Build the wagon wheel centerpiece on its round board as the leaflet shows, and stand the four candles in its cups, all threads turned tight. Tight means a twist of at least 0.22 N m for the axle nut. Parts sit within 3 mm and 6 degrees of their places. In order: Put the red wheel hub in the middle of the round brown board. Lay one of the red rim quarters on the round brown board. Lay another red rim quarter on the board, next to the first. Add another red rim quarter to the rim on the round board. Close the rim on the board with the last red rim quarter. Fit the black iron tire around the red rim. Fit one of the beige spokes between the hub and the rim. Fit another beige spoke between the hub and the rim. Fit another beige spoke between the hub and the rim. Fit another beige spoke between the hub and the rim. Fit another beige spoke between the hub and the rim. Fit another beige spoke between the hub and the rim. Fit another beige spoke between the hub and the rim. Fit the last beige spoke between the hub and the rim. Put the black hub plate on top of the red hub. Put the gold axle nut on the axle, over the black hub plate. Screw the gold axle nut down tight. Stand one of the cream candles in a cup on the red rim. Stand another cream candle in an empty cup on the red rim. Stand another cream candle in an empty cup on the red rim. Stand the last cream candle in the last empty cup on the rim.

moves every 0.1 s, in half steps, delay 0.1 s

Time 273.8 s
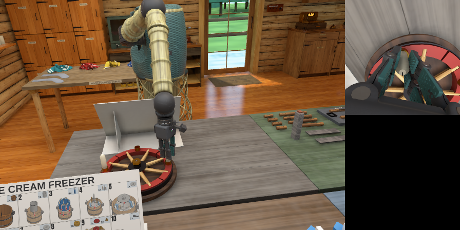C525 R489647462500600500452500412018e478510551

R500502500500500500516
hold
R500500500
R501494502
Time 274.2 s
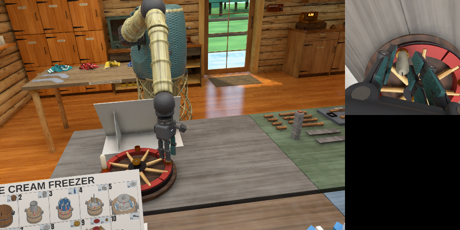C525 R489647462500600500452500412034e478510551

R501474502
R500452503
R497428512
R495414531e493418535
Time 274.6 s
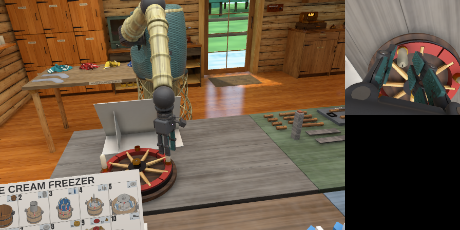C525 R488639463500600500452500412034e478505553

R491408556
R486408579
R482406592
R482406594
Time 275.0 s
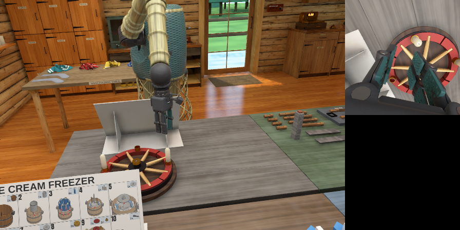C525 R486619476500600499452499412034e477485563

R482408594
R481408593
R481412600
R480422608e483414596
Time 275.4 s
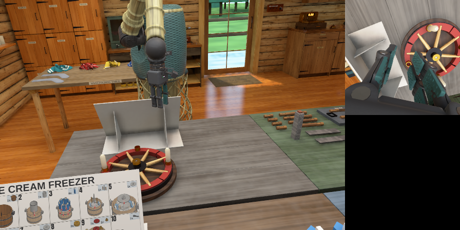C525 R482598497500600499452499412034e476462582

R477446618
R476476624
R477518622
R478554617
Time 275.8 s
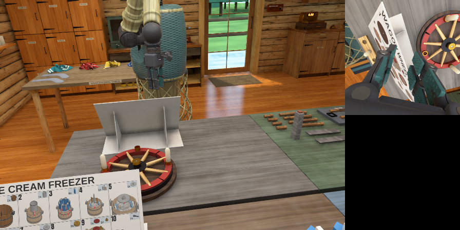C525 R477589523500600498452499412034e473445603

R479582604
R481596590
R482604584e481522450
R484606583
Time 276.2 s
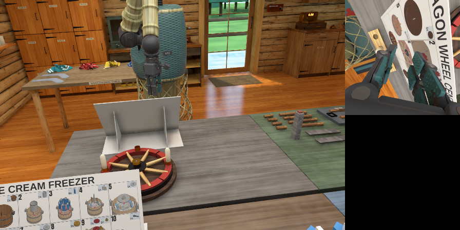C525 R473607545500600499452500412034e471444604

R484606581
R484604581
R485598575
R487588564
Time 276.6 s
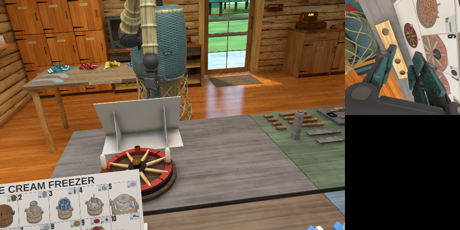C525 R469630562500600500452500412034e467454587

R491572546
R497550527
R498526511
R501508504
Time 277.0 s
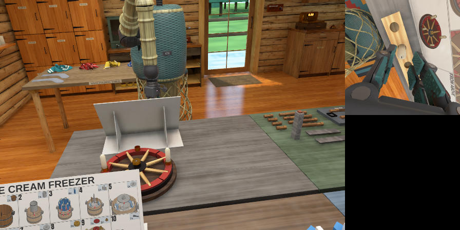C525 R468644571500600500452500412034e463466571

hold
hold
R500516500
R500530500
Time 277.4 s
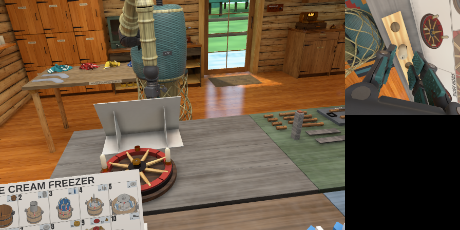C525 R468644571500600500452500412034e463467570

R500536500
R500536500
R501536502
R501534502
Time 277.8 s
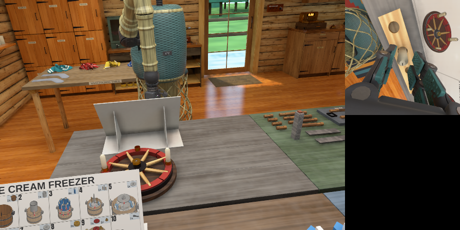C525 R468652571500600500452500412034e462474564

R500532500
R500528500
R501516502
hold
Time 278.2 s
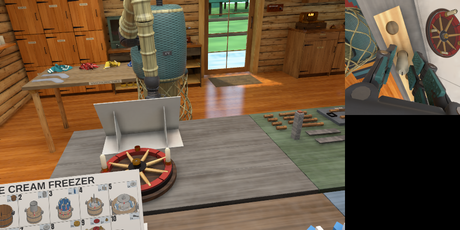C525 R468658571500600500452500412034e462482559

hold
hold
R500500500500500500480
hold
R500500500
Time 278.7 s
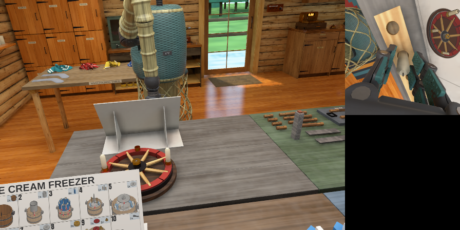C525 R468658571500600500452500412034e462482559

R500498500
hold
R500496500
R501478502
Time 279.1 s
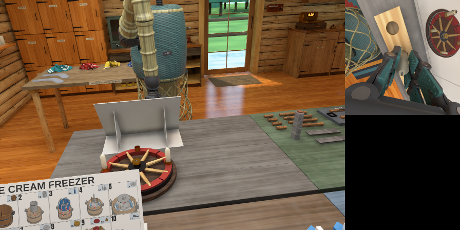C525 R468658571500600500452500412018e462481559

R500456500
R497428485
R494410465
R490402445
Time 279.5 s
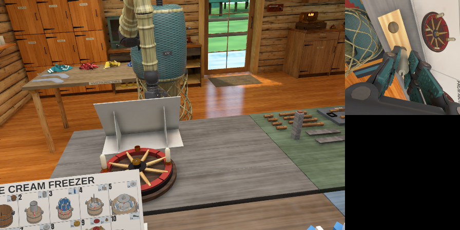C525 R467648569500600500452500412018e462471567

R485400432e505412595
R485396425
R484396423
R485396425
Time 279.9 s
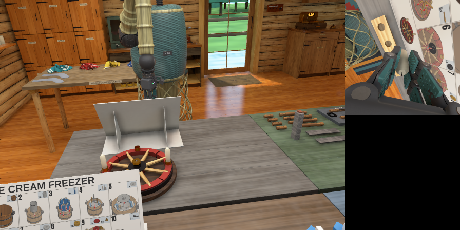C525 R464625556501600500452500412018e462452587

R487396423
R487398423
R484398420e492470547
R482406414e487480529
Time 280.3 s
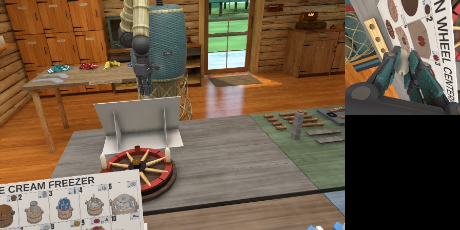C525 R461601539500600500452500412018e463442602

R482420407e489492508
R481456405e491510477
R481494405e490526448
R482542410e490544421
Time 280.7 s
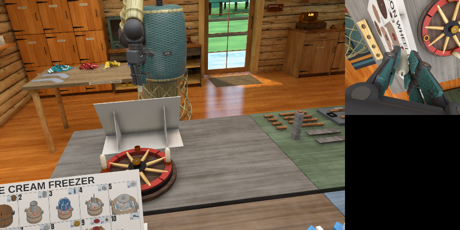C525 R457584520500600500452500412018e460440603

R483582418
R487608431
R489618441
R490624453
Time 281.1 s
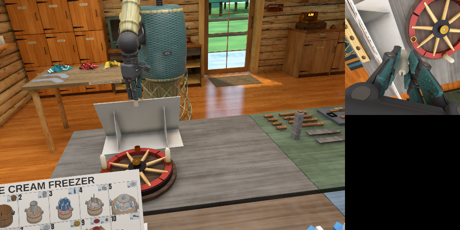C525 R453598502500600501452501412018e458453583

R491630460
R493626470
R497620482
R500596493e486558453
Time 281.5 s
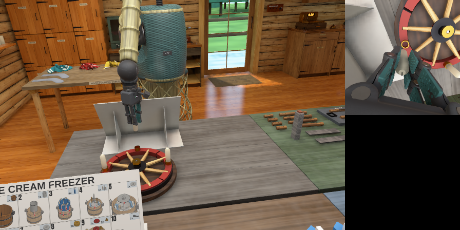C525 R451621494500600501452501412018e457472565

R499568498e485540469
R498540501e495522484
R500520503e498508494
hold
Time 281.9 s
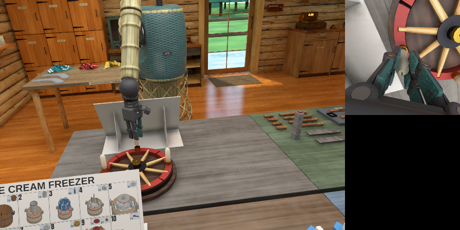C525 R451639492500600500452500412018e456482557

R501504502
hold
hold
hold
R501504502
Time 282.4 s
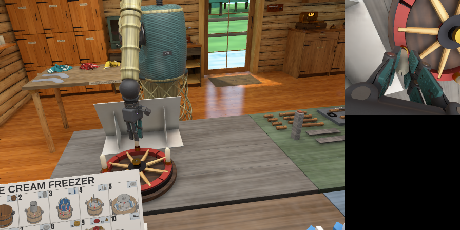C525 R451641492500600500452500412018e455483556

R500506503
R498510501
R500512500
R500512500
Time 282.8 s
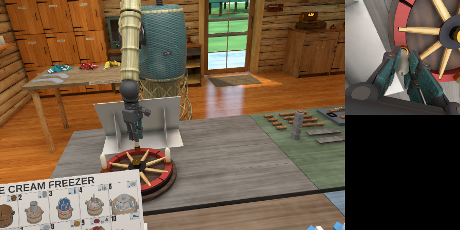C525 R451642492500600500452500412018e455483556

R500512500
R500512500
R500512500
R500512500
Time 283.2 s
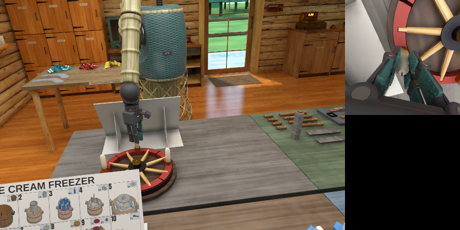C525 R451645492500600500452500412018e455485555

R501512502
R501512502
R501510502
hold
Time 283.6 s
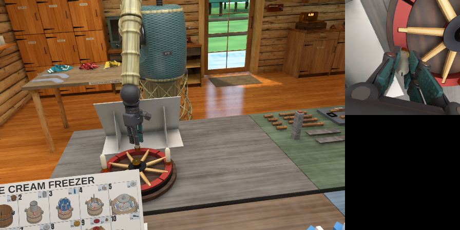C525 R451647492500600500452500412018e455487554

R501504502
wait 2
R500502500500500500540
R500502500500500500540
R500500500500500500539
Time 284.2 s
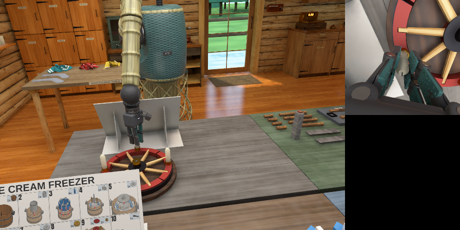C525 R451647492500600500452500412018e456487554

R501496502
R501478502
R500454500
R500428497
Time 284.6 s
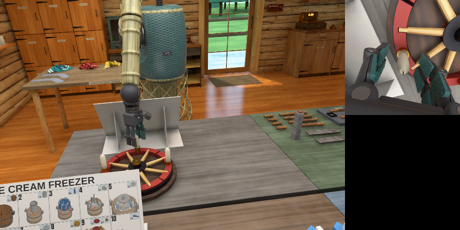C525 R451645492500600500452500412060e456485555

R501410494
R504402475
R507402455
R507410445
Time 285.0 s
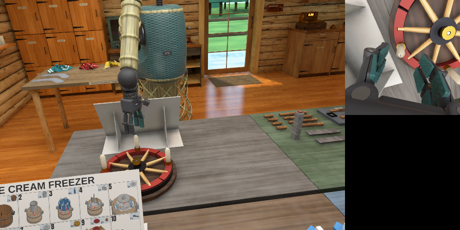C525 R451629491500600499452499412060e457474563

R507420445
R507440458
R505458472e492488506
R501480487e490492503
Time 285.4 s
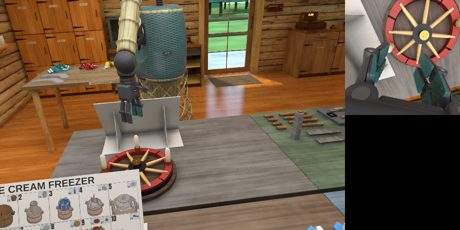C525 R453608479500600500452500412060e458469567

Re497496502
R500504500
hold
hold
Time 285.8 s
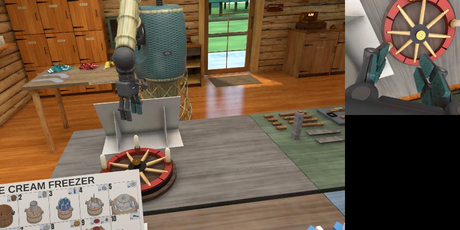C525 R452606477500600500452500412060e457469567

hold
hold
hold
hold
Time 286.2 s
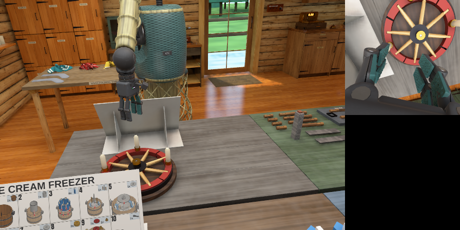C525 R453606477500600500452500412060e457469567

hold
hold
hold
hold
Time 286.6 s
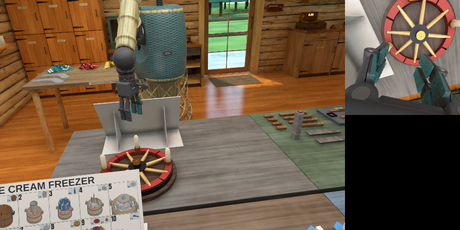C525 R453606477500600500452500412060e457469567

done
